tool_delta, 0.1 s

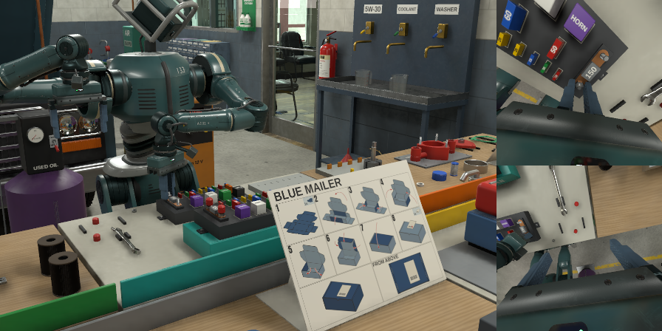R -431 305 1320, 0 100 -1, -84 0 -54, 110. L -235 523 1440, 0 100 0, -53 1 -85, 17. Base. Camera 1431, 0 29 96, 100 0 0

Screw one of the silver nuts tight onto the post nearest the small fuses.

R500500501 L500499500500500512493 B500500500
